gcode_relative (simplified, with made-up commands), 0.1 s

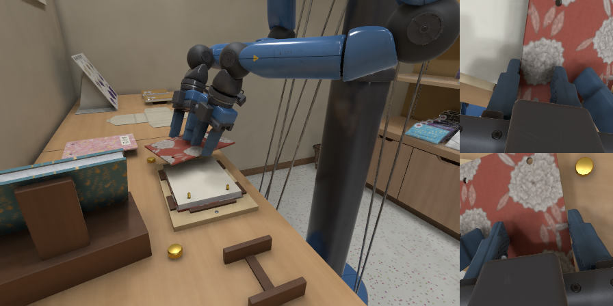R 380 -19 84, 30 37 -88, 52 -84 -18, 69. L 326 63 81, 37 -13 -92, 51 -80 31, 37. Base. Camera 348 662 323, -14 -90 -40, -99 16 0

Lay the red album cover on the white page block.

T1 G91 G1 X2.1 Y13.1 Z-0.9 A0.2 B-0.2 C6.5 S66.2
T2 G91 G1 X-5.4 Y6.6 Z0.7 A0.0 B0.0 C6.6 S34.6
